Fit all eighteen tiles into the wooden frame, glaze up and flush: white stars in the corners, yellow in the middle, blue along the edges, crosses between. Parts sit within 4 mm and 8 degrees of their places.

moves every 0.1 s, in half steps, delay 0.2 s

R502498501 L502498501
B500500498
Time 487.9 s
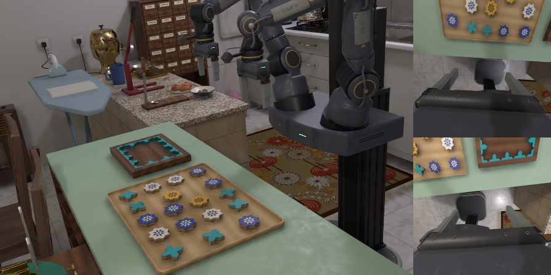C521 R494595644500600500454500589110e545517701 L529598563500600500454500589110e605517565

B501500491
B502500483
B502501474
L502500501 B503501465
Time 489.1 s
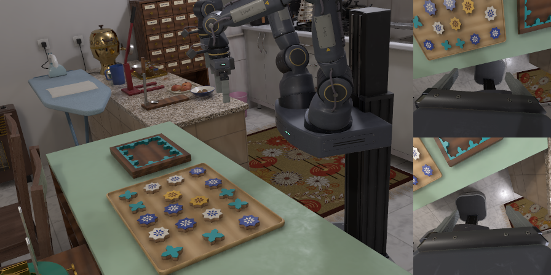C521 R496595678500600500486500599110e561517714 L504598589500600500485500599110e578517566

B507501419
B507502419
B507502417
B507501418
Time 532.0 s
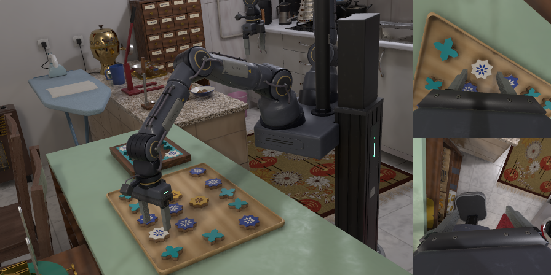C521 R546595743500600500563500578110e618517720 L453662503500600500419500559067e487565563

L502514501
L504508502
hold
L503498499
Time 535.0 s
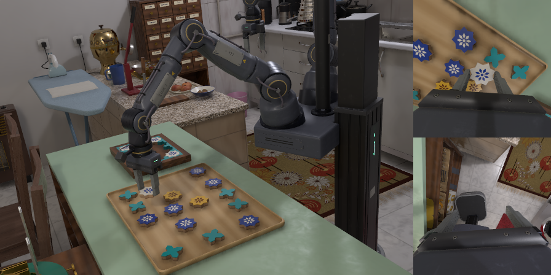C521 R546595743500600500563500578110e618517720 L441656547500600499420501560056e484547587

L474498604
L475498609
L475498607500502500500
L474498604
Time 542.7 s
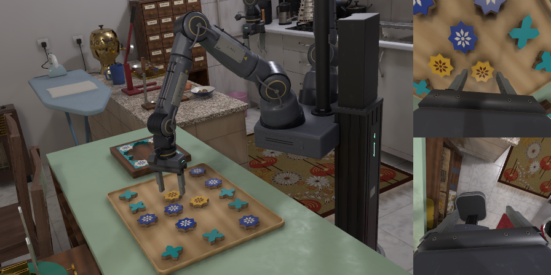C521 R546595743500600500563500578110e618517720 L458665556500600500410500543067e486542590

L503502499
hold
hold
L502498501500500500496
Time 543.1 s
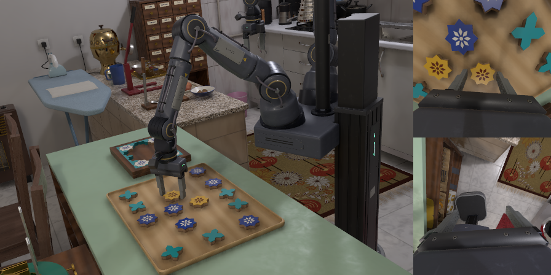C521 R546595743500600500563500578110e618517720 L458668556500600500410500543067e485544590

hold
hold
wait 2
L502498501500500500496
hold
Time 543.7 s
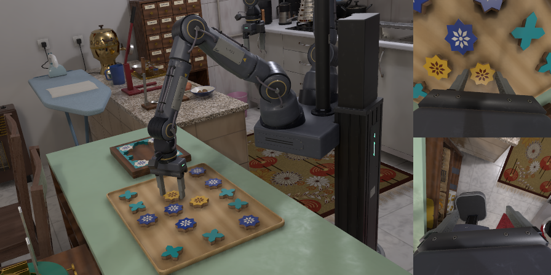C521 R546595743500600500563500578110e618517720 L458668556500600500410500543063e485544590

L502498501500500500496
hold
L503498499499500502496
hold
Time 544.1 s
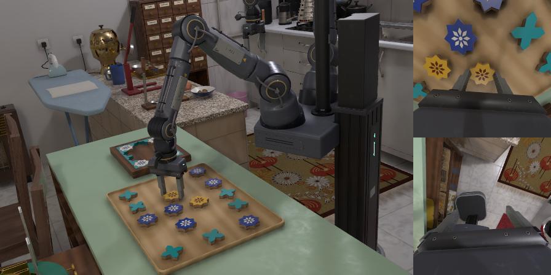C521 R546595743500600500563500578110e618517720 L458668556500600500410500543056e485544590

hold
hold
hold
L502482501
L501464503
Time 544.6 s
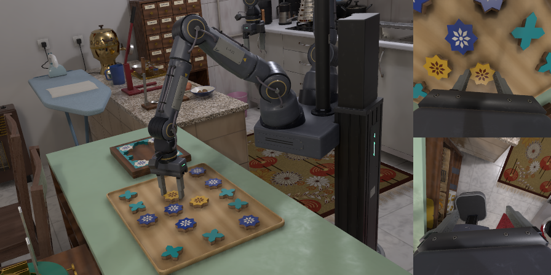C521 R546595743500600500563500578110e618517720 L458668556500600500410500543056e485544590

L499450513
L493448527500502500500
L481460557501506498500
L470478583501506498500
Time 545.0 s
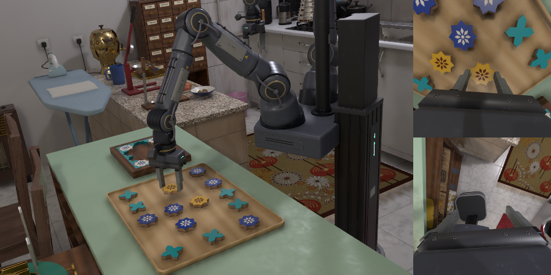C521 R546595743500600500563500578110e618517720 L457660558499600500410500543056e489539592

L466492594500506500500
L463498599500508500500
L464498602500508500500
L464498602500506500500
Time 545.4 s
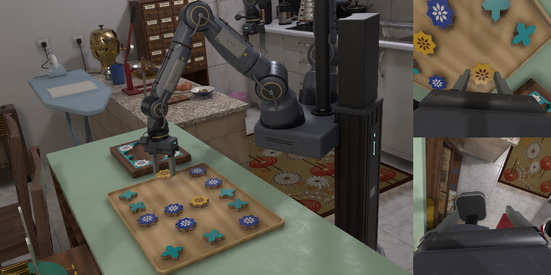C521 R546595743500600500563500578110e618517720 L450656576500600500412500547056e490535601

L463498599502506501500
L464498598502508501500
L463498599499508502500
L466498598499506502500
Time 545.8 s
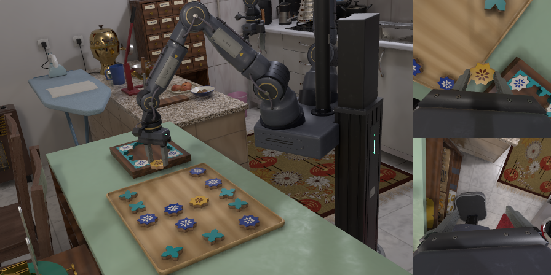C521 R546595743500600500563500578110e618517720 L442656598500600500415500552056e489536613

L466498598502506501500
L464498598502506501500
L463498599500508500500
L462498601500508500500
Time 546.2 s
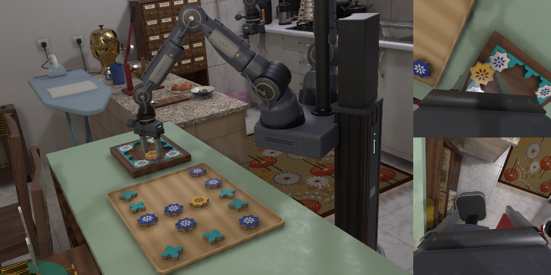C521 R546595743500600500563500578110e618517720 L434656620500600500417500556056e487539625

L465500596500506500500
L468500588502506501500
L473502575502506501500
L479506561
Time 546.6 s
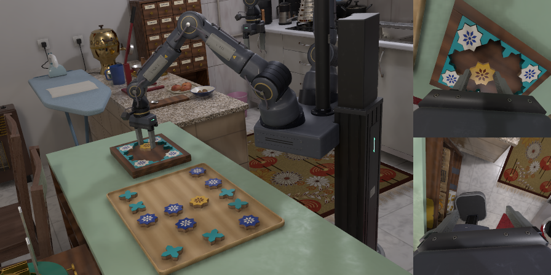C521 R546595743500600500563500578110e618517720 L426656641501600499420501560056e485545637

L485512541499502502500
L492514525
L498508510
L501500503502500501500
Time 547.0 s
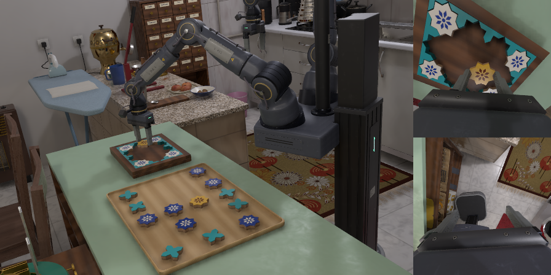C521 R546595743500600500563500578110e618517720 L422658653500600499422501563056e484552644

hold
hold
hold
hold
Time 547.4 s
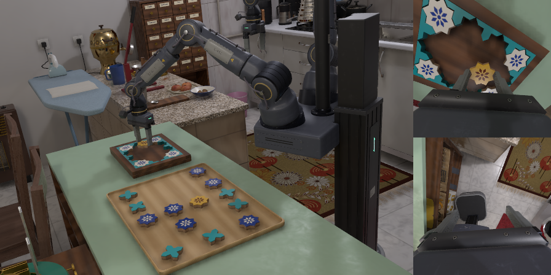C521 R546595743500600500563500578110e618517720 L421659654500600500422500563056e483553644

hold
L500506500
L502514501
L503520499
L503522499
L503520499
L500512500500502500510
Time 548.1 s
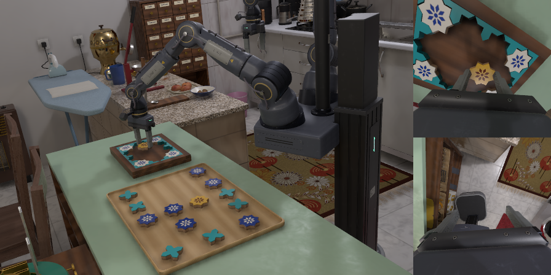C521 R546595743500600500563500578110e618517720 L421662654500600500422500563056e482555645

L501504498500502500507
L503500499500500500500
hold
hold
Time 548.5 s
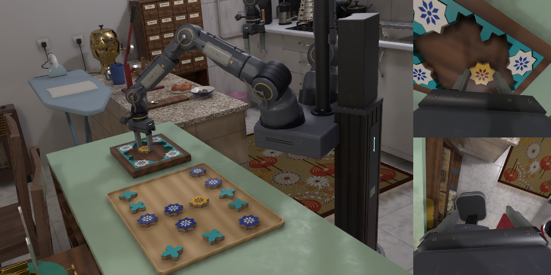C521 R546595743500600500563500578110e618517720 L421665655500600500423500563056e481557645

hold
hold
hold
L501482498
L505466493500500500504
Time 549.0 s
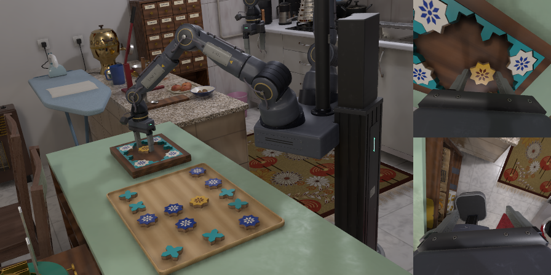C521 R546595743500600500563500578110e618517720 L421665655500600500422500563063e481557645

L516462472500496500500
L528468449500494500500
L539480425500490500500e519456471
L549492412500488500500e516460467
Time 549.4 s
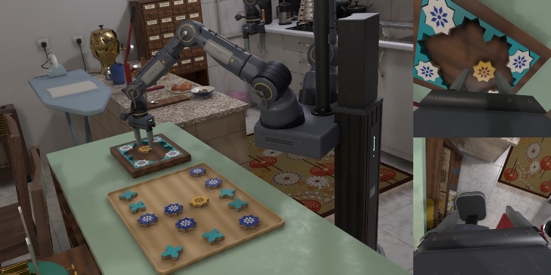C521 R546595743500600500563500578110e618517720 L423660652500600500422500562063e483552643

L552496405500486500500
L552498400500486500500
L552498400500486500500
L554498401498486499500
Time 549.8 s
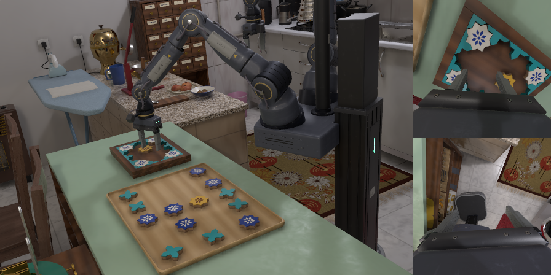C521 R546595743500600500563500578110e618517720 L432658634500600500417500555067e487542635

L553498403498486499500
L554500401500486500500
L553500403500486500500
L553498403500486500500
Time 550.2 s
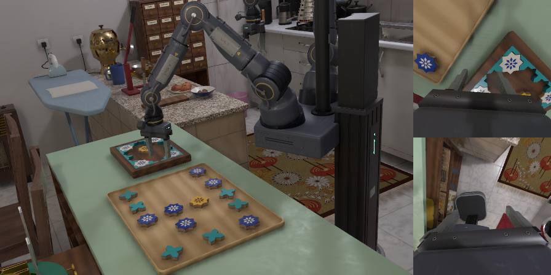C521 R546595743500600500563500578110e618517720 L443658612500600500411500546067e489536624

L552498405500486500500
L554498401500486500500
L552498405501486498500
L553498403498486499500
